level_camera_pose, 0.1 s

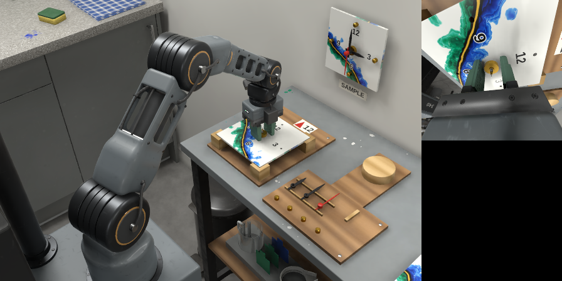R 89 837 1057, 0 100 0, 87 0 49, 32. Camera 1747, -4 63 78, 100 6 0
R522709514500600500587500549032

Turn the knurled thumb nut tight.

R522709514500600501574499567019
